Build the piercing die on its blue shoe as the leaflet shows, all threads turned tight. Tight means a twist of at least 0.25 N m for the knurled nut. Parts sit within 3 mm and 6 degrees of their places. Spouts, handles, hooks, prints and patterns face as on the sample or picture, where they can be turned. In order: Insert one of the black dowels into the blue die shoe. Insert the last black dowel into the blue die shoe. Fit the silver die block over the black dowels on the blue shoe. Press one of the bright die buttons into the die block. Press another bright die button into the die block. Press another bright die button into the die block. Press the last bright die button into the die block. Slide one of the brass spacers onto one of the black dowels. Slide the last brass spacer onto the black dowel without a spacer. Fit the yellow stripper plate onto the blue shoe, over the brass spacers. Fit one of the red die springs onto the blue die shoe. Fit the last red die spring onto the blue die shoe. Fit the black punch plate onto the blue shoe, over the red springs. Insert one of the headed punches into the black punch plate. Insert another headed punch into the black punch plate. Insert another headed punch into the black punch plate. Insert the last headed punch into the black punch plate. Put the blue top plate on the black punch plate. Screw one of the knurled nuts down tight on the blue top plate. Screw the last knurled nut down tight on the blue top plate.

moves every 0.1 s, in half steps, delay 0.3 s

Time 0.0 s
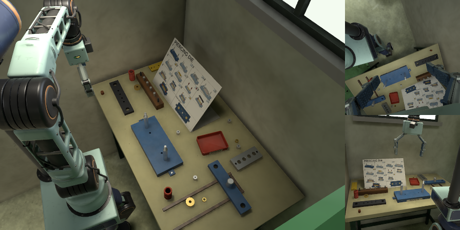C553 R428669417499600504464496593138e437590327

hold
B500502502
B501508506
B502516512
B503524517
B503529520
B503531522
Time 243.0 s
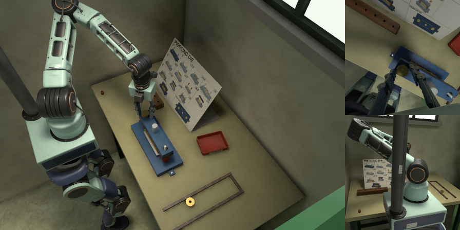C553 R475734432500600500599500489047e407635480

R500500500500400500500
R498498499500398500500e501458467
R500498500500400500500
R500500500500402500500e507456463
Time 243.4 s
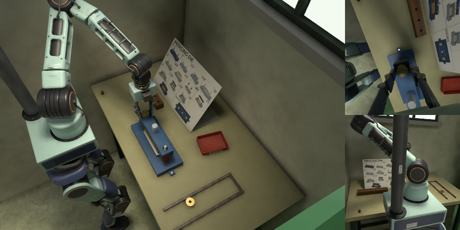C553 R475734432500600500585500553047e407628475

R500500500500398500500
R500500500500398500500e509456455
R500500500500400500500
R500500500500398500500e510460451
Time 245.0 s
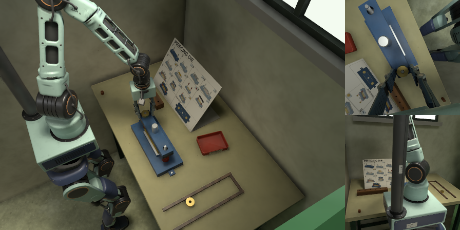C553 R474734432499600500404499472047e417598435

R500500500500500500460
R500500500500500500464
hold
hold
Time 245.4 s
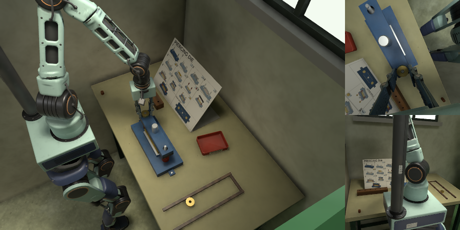C553 R474734432500600500404499473036e417598436

R500500500500508500500
R500500500500544500500
R500502500500584500500e488516541
R500502500500602500500
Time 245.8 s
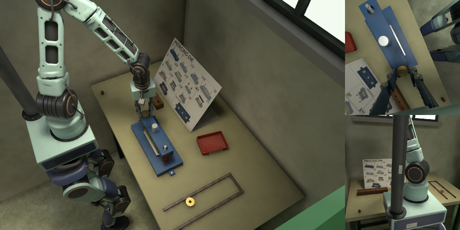C553 R474734432500600500403500475036e416598436

R500502500500606500500e482526556
R500502500500606500500
R500502500500606500500e485536560
R500502500499604502500
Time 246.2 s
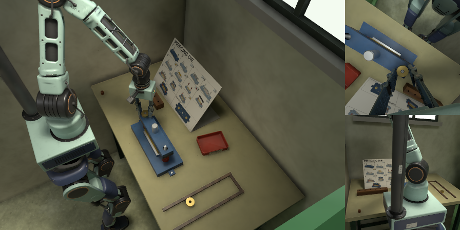C553 R474734432500600500411500545036e413602446

R500502500499606502500e486544561
R500502500500604500500
R500502500500608500500e490548556
R500502500500608500500
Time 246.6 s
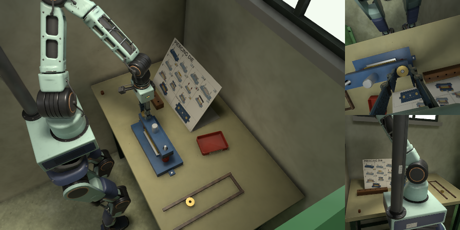C553 R474734432500600500470500596036e410610458

R501502498500606500500e494550547
R501502498500606500500
R501502498500606500500e496550541
R501502498500606500500
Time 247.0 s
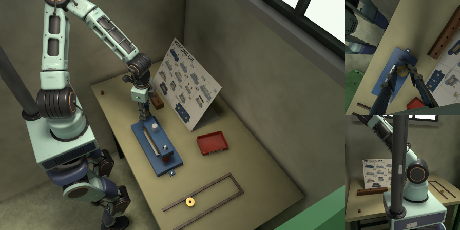C553 R475734432501600500549500587036e407621469

R501502498500606500500e499548533
R501500498500606500500
R500500497500606500500e500546527
R500502497500606500500
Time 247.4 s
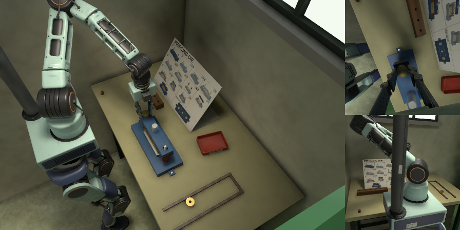C553 R475734432501600500594499533036e407629476

R500502497500604500500e502542521
R500502497500606500500
R498500499500608500500e505546518
R498502499500606500500
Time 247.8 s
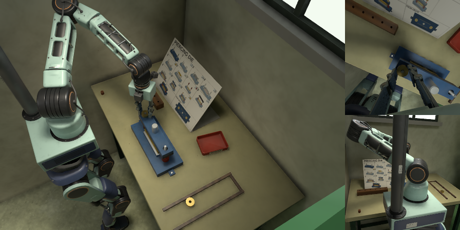C553 R475734432501600500585499447036e406641483

R498502499500606500500
R498502499500606500500e506540512
R498502499500600500500
R498502499500562500500
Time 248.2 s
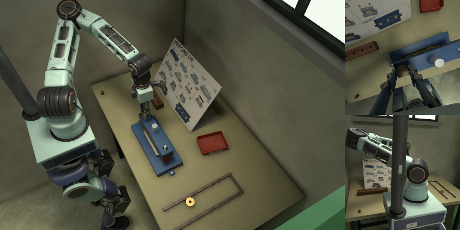C553 R475734432501600500520500402036e407650486

R498500499500522500500
hold
hold
R498500499500500500512
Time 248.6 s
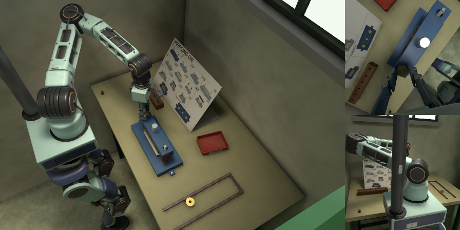C553 R475734432501600500472500404036e407654488

hold
hold
hold
R502500501500492500500
R500500500500456500500e501488496
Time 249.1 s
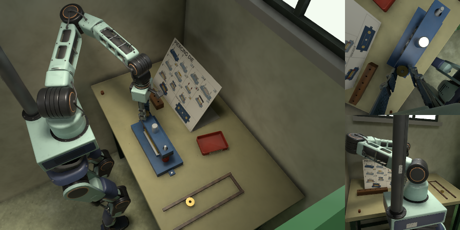C553 R475734432501600500472500404047e407654488

R500500500500418500500
R500500500500400500500e499466487
R500500500500394500500
R500500500500394500500e498464486
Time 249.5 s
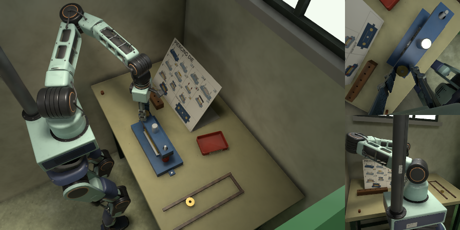C553 R475734432501600500494500400048e407651487

R500500500500392500500
R502500501500394500500e497462483
R500500500500394500500
R500500500500396500500e499460480
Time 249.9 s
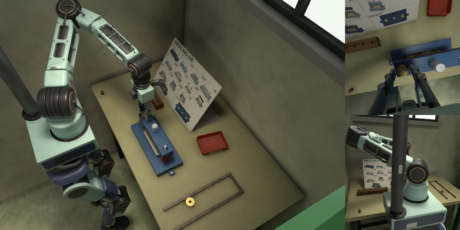C553 R475734432501600500567500426048e407643484

R500500500500394500500
R500500500500396500500e500458476
R500498500500396500500
R500500500500394500500e502456470
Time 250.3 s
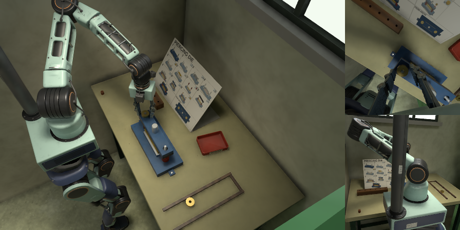C553 R475734432500600500600500498048e407634479

R500500500500396500500
R500500500500396500500e503456465
R500498500500396500500
R500500500500396500500e507456459
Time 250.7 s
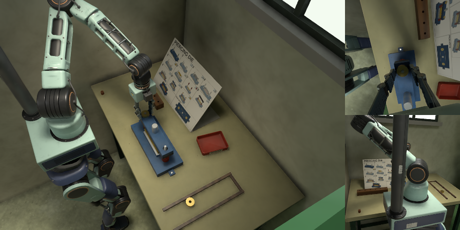C553 R475734432500600500571500570048e408624472

R500500500500396500500
R498500499500396500500e509456453
R500500500500394500500
R500500500500396500500e512460448
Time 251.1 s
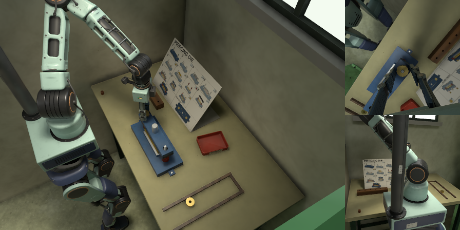C553 R475734432500600500499500600048e409614462

R500500500500398500500
R500500500500398500500e512468448
R500498500500396500500
R500500500500396500500e513474450
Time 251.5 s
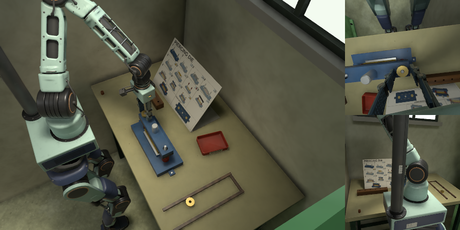C553 R474734432500600500427500568048e413605450

R500500500500402500500
R500500500500438500500
hold
R499500502500498500500
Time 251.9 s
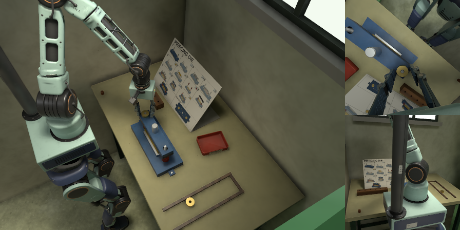C553 R474734432499600500400499496048e416599439

R500500500500500500460
R498500499500500500460
R500500500500502500460
R500500500500502500463
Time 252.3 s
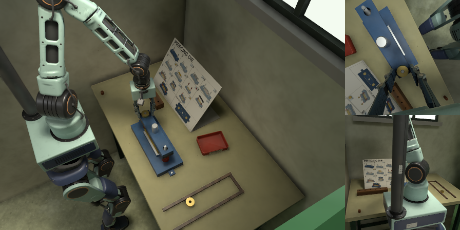C553 R474734432500600500402500478048e416598437

hold
hold
R500500500500508500500
R500500500500546500500e492510526
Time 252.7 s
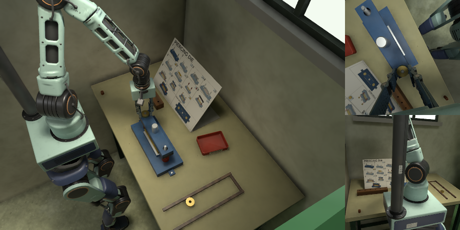C553 R474734432500600500402500479034e416598437

R500500500500586500500
R500500500500602500500e484526555
R500500500500606500500
R500500500499606502500
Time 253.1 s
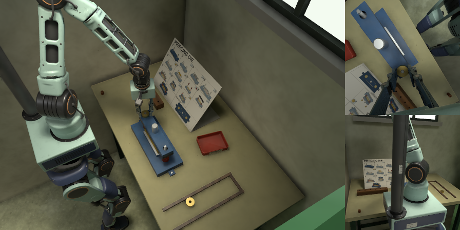C553 R474734432500600500400500503034e415600442

R500500500499608502500e484540565
R500500500499608502500
R500500500499608502500e489548561
R500500500500608500500
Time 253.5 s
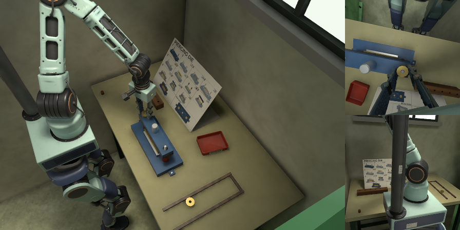C553 R474734432500600500433500574033e411607454

R500500500500606500500e491548550
R500500500500608500500
R501500498500606500500e496550544
R501500498500608500500
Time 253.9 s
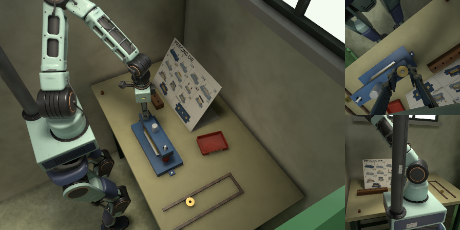C553 R474734432500600500510500600033e408618467

R501500498500604500500
R500500500500568500500e497532522
R500500500500532500500
hold
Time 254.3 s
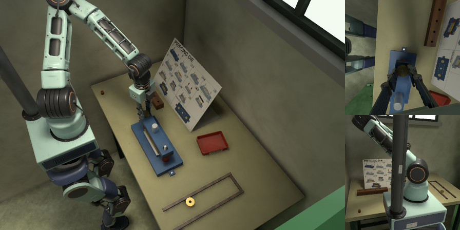C553 R475734432501600500576499565033e407627475

hold
R500500500500510500512
hold
R498500499500506500500
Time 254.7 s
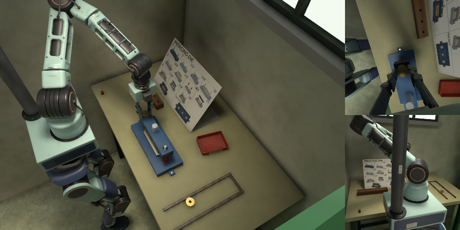C553 R475734432500600500587500550034e407629476

hold
hold
hold
R501488498500500500503
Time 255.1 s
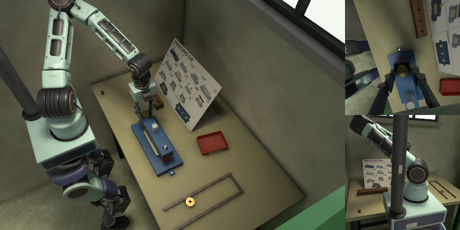C553 R475734432501600500588500547047e407629476

R502472497
R504454491
R510444483
R522440459e523478482
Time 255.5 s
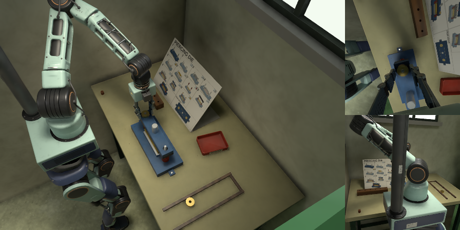C553 R475732432501600500588499547049e406628475

R534446434e553476476
R543470418e578476469
R549494410e595480462
R548512407e600488458
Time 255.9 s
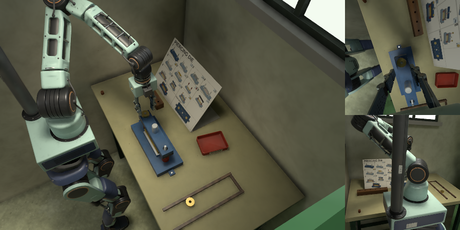C553 R478720425501600500588499547050e410623471

R546522410e599496457
R547528413498502499500e597502453
R548532414e595510449
R546532415e590516446
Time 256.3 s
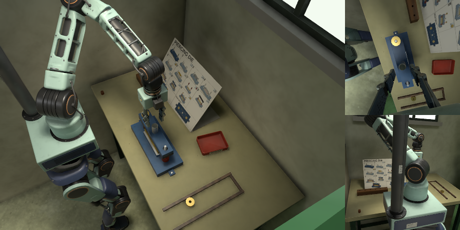C553 R489719405500600501588500547050e433620462

R544532413e585522445
R547532413e583528441
R546532415e578530438
R547534413e573534434
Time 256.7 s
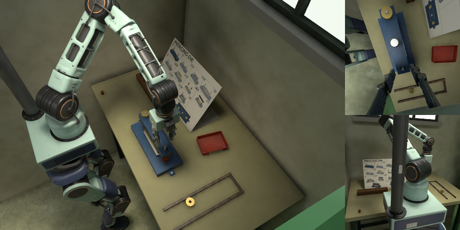C553 R499726386500600500589500546050e454623449

R547538413e570540432
R544540416e563544432
R543544418e557546430
R541554421e552552429
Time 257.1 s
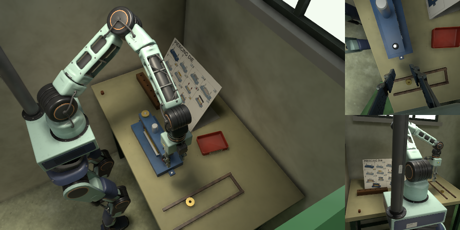C553 R509734367499600500589500546050e471631435

R538558429e545554436
R531560446
R520556465
R510544483
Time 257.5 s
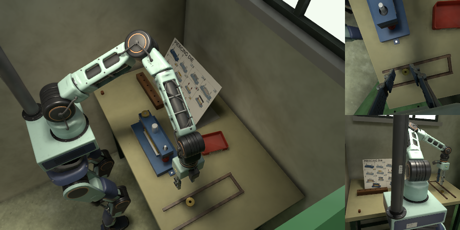C553 R519745349499600500589500546050e483642419

R506532495
R503522500
R499514502
R499506502
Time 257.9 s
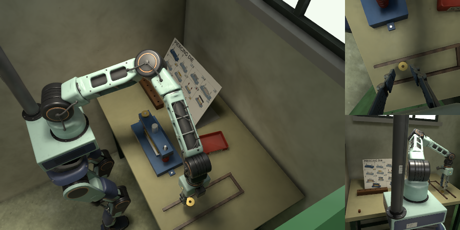C553 R522756342500600500589500546050e487649413

R500504500
hold
hold
hold
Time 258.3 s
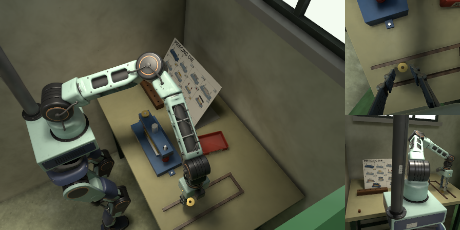C553 R523758342500600500589500546050e487650413

R500510500
R502522501
R502528501e507518497
R500526500e507522500
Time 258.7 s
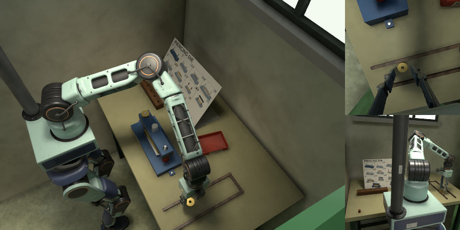C553 R523759342500600500589500546050e487651413

R500520500
R500514500
R500508500
R500504500
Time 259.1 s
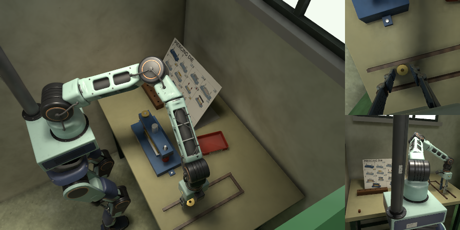C553 R523765342500600500589500546050e489654413

hold
R500500500502502501460
R500500500502502501460
R500500500500500500460
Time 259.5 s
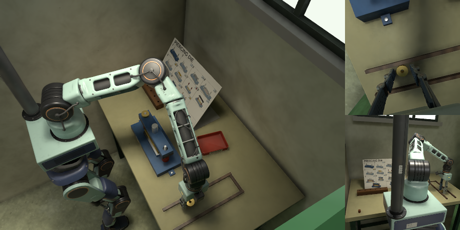C553 R523766342500600500589500546050e489655413

R499500502500498500461
R500500500500500500500
hold
hold
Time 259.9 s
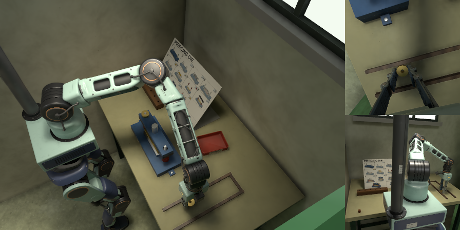C553 R523766342500600500589500546034e489655412

hold
R500486500
R497472500500498500500
R490454508500492500500
R481442513500486500500
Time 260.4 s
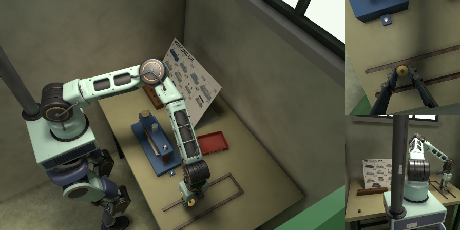C553 R523766342500600500589500546034e489655412

R469438523500476500500e476450530
R461442531500468500500
R457450536500464503500
R459456537500464503500
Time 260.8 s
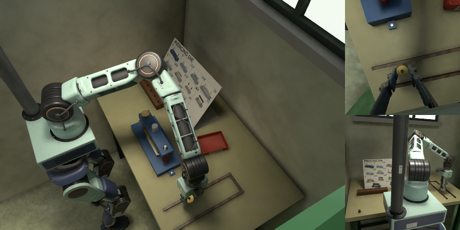C553 R520755344500600500585500553034e485645417

R462460540502462501500
R464462541502462501500
R468462541500464503500
R473464542499464502500e457462533
